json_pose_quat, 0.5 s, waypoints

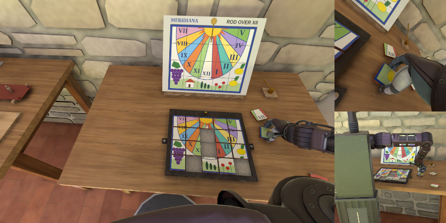R 318 -487 853, 1 -1 -100, 88 -48 1, 52, tips 13 7 104, 20 71 105, 5 71 105, -8 34 52, -17 33 47. Base. Camera 120 -17 1432, 55 -10 -83, -19 -98 0
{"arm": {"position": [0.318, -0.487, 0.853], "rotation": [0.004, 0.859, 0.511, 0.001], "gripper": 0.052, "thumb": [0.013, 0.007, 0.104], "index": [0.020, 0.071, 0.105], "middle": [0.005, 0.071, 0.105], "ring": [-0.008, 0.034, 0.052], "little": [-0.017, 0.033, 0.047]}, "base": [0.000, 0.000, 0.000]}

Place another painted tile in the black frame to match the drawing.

{"arm": {"position": [0.319, -0.484, 0.885], "gripper": 0.037, "thumb": [0.013, 0.017, 0.103], "index": [0.020, 0.065, 0.105], "middle": [0.005, 0.064, 0.104], "ring": [-0.008, 0.034, 0.049], "little": [-0.018, 0.034, 0.043]}, "base": [0.000, 0.000, -0.001]}
